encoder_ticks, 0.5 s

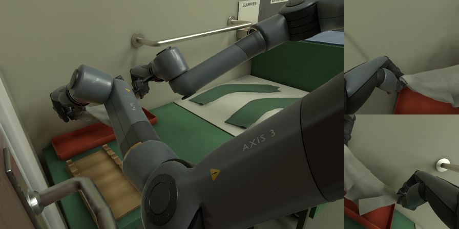R joints 77 15 -91 63 19 -64 101, 742 71 116, 40 -7 -91, 91 -11 41, 0, tips 15 37 123, 24 51 125, 6 49 125, -13 47 121. L joints 34 31 -23 76 7 -45 48, 777 279 113, 40 -5 -92, -90 -20 -38, 0, tips 14 -40 123, 24 -52 125, 6 -47 124, -13 -47 121. Torso joints 625. Camera 125 480 425, 66 -58 -48, -69 -72 -7
2923,2218,1010,2761,2259,1316,3197,0,15,37,123,24,51,125,6,49,125,-13,47,121,2433,2400,1785,2908,2132,1537,2588,0,14,-40,123,24,-52,125,6,-47,124,-13,-47,121,625

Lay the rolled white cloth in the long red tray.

2928,2170,1005,2660,2264,1359,3186,0,22,72,105,22,28,114,6,37,118,-12,47,121,2476,2387,1780,2831,2144,1583,2575,0,22,-76,104,22,-28,113,6,-37,118,-13,-47,121,625
